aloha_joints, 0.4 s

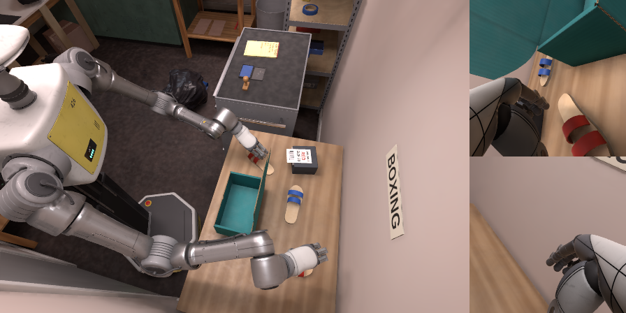R joints 34 22 9 78 32 -66 -10, 781 -397 200, 19 13 -97, 97 13 21, 99, tips 9 -7 134, 25 108 135, 6 108 135, -11 109 131. L joints 27 21 -37 92 19 -55 -21, 696 113 94, 40 21 -89, -51 86 -3, 99, tips 9 7 134, 25 -109 136, 6 -108 135, -11 -109 131. Torso joints 927. Base. Camera 588 -522 1083, 1 52 -85, 99 -11 -6
[0.464, 0.358, -0.650, 1.605, 0.339, -0.956, -0.366, 0.95, 0.009, 0.007, 0.134, 0.025, -0.109, 0.136, 0.006, -0.108, 0.135, -0.011, -0.109, 0.131, 0.587, 0.384, 0.157, 1.367, 0.551, -1.160, -0.167, 0.95, 0.009, -0.007, 0.134, 0.025, 0.108, 0.135, 0.006, 0.108, 0.135, -0.011, 0.109, 0.131, 0.927, 0.000, 0.000, 0.000]

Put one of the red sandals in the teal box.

[0.478, 0.369, -0.642, 1.595, 0.410, -0.957, -0.380, 0.95, 0.009, 0.006, 0.134, 0.025, -0.109, 0.135, 0.006, -0.109, 0.135, -0.011, -0.109, 0.131, 0.650, 0.367, 0.194, 1.125, 0.539, -1.149, -0.031, 0.95, 0.009, -0.006, 0.134, 0.025, 0.109, 0.135, 0.006, 0.109, 0.135, -0.011, 0.109, 0.131, 0.927, 0.000, 0.000, 0.000]
